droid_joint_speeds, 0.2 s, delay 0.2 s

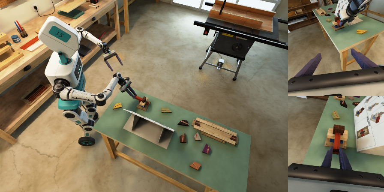R joints 80 13 -93 84 -142 93 102, 617 -102 83, 60 -33 -73, -48 -88 1, 22. L joints 74 92 -86 129 -76 29 -25, 441 227 159, 52 -62 -59, -76 -65 0, 118. Torso joints 389. Base. Camera 613 -1056 1349, 6 60 -80, 100 -6 3

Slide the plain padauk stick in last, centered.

[0.00, 0.02, -0.03, -0.06, -0.06, -0.08, -0.03, 0.90, 0.00, 0.00, 0.00, 0.00, 0.00, 0.00, 0.00, 0.08, 0.000, 0.000, 0.000, 0.00]
